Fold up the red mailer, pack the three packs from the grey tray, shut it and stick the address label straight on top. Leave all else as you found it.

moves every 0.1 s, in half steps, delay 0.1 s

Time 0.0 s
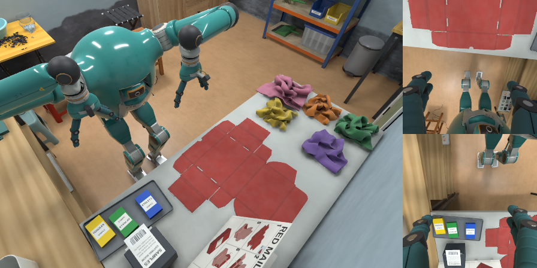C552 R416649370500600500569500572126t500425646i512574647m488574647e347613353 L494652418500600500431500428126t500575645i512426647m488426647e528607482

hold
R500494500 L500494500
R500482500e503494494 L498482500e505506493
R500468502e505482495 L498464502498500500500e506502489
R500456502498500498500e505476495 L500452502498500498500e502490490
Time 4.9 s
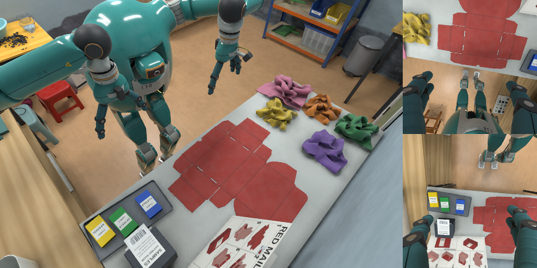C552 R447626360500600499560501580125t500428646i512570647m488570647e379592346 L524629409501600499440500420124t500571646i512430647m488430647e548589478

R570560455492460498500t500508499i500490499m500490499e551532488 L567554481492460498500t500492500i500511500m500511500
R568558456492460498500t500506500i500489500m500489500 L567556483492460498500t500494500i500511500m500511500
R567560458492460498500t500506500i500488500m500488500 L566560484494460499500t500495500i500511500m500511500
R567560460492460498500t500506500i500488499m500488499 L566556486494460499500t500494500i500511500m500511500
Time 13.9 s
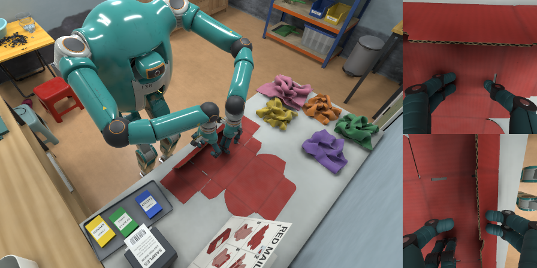C552 R509703386500600500429500570047t500467630i512531630m488532630e440640360 L538708397506600493569501572048t500533645i512468646m488468647e546638473

hold
R498502500
R483488513i500496500
R471482525i500497500 Li500488502
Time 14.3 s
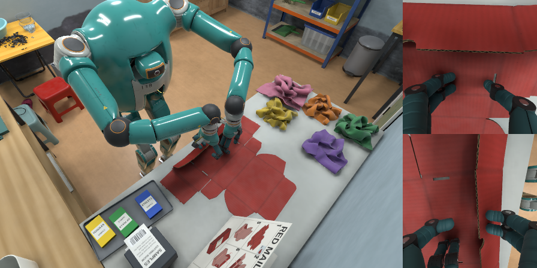C552 R510703386500600501429500570047t500467630i512531630m488532630e440640361 L537708397506600493569501572048t500533646i512467646m488468647e546638473

R463484533496500497500i500500501m500497500
R462498539495498485500i500502501
R468514541495496464500i500503501m500500501 Lt500502500i500489503
R472522541495496452500
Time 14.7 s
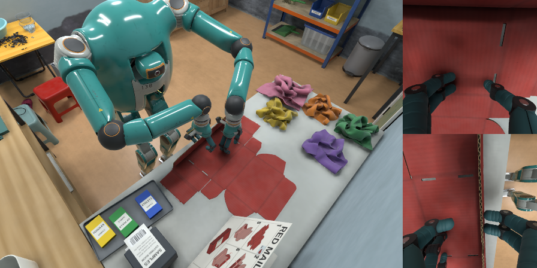C552 R503700393505600498428506569045t500467630i512529631m488528630e435640357 L537708397506600493569501572048t500533646i512467646m488468647e546638473

R472522541496494446500i500502500m500502501
R479514533498494457500m500503501 Lt500501500
R489506516m500503500
R499502504
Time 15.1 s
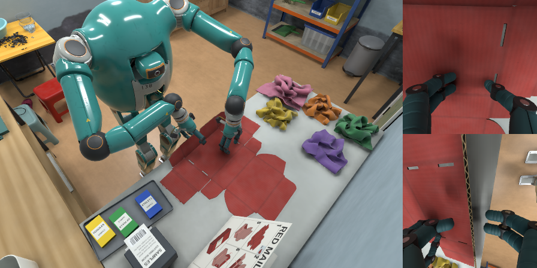C552 R498704401540592495433533566047t500467630i512532631m488529631e420649353 L537708397506600493569501572049t500534646i512468647m488468647e546638473

R502502498500500500500
Rm500501500 Lt500499500i500489502
hold
hold
hold
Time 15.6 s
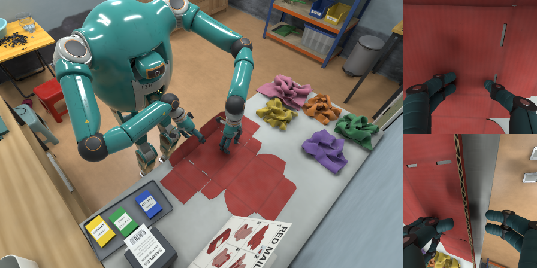C552 R498704402542591495433534566048t500467630i512532631m488532631e419650353 L537708397506600493569501572048t500534646i512468647m488468647e546638474

R500502500
Lt500499500
hold
R500502498 Li500489501
hold
Rt500504500i500496500m500496500 L497516504t500499500
R498500498498498498500i500495500m500495500 L498502502t500499500
R499500496i500495500m500495500 L498488502i500491502
R499502494496498497500t500506500i500495500m500495500 L500474502
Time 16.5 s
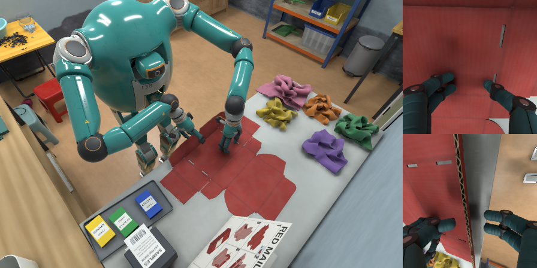C552 R497705401543590495433535565041t500470630i512528631m488528631e419650353 L537707397506600494569501572050t500532645i512462648m488468647e546638473

R499500494496496497500i500495500m500495500 L502466500i500505500
R498502498496496497500i500495500m500495500 L510470502495498503500t500501500i500509499
R498504498498498498500t500503500i500495500m500495500 L522478502489494506500
Ri500495500m500495500 L536484505484492511500i500505499
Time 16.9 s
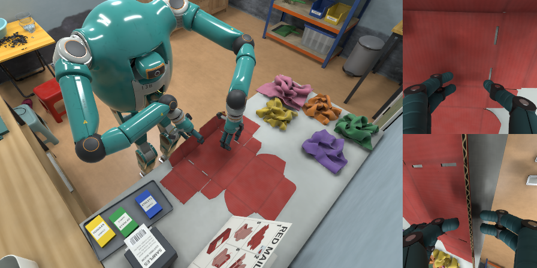C552 R497705400545589494432538563030t500475630i512523631m488522631e418649353 L539701397505599491568503573049t500533645i512465648m488468647e547635475

Rt500503500i500495500m500495500 L542486504481490515500
R500500500t500503500i500495500m500495500 L546486505479488514500
Rt500504500i500495500m500495500 L546488505477488514500
Rt500504499i500495500m500495500 L546488505477488514500
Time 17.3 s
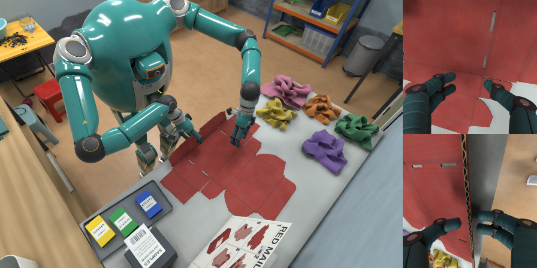C552 R497705400545589494432539563021t500478630i512517631m488517631e417649352 L548697398497597476561521576048t500533645i512468647m488468647e551635484

R500502500t500504499i500495500m500495500 L546488505477488514500
Rt500504500i500495500m500495500 L546488505477488514500
Rt500504500i500495500m500495500 L546490505477488514500
Rt500504500i500495500m500495500 L546492503477488514500
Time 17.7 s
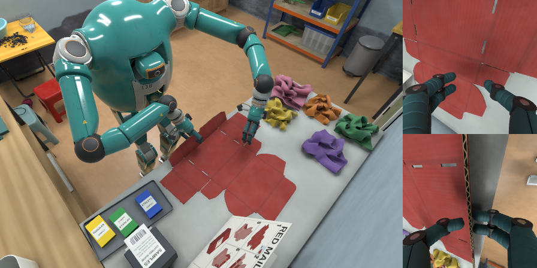C552 R497705400545589494432538563011t500483630i512511631m488511631e417649352 L557694398490591459551540576048t500533645i512468647m488468647e553637495

R500500500t500505500i500495500m500495500 L546496503477488514500
R500492500t500505500i500495500m500495500 L547502501477488514500
R500482500t500505500 L547510501477488514500
R500466500t500500499i500499499m500499499 L545516499477488514500
